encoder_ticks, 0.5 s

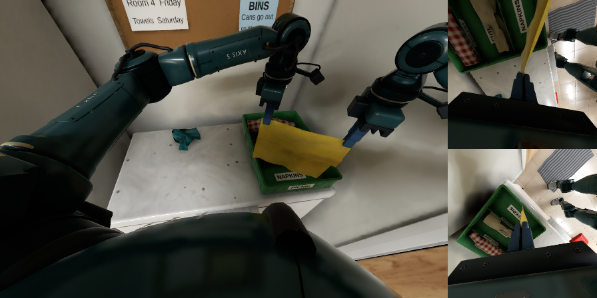R joints 89 43 -76 100 90 -104 -27, 467 -197 292, 1 -1 -100, -99 11 -1, 2. L joints 90 12 -78 78 -92 102 -30, 496 15 289, -1 -1 -100, -100 10 1, 2. Torso joints 505. Base. Camera 103 24 580, 62 20 -75, 31 -95 0
3056,2542,1189,3189,3077,868,1742,2,3075,2187,1161,2935,1004,3205,1707,2,505,0,0,2048

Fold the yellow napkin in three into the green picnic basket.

3060,2511,1186,3070,3053,869,1536,5,3078,2159,1160,2908,1002,3203,1821,5,505,0,0,2048
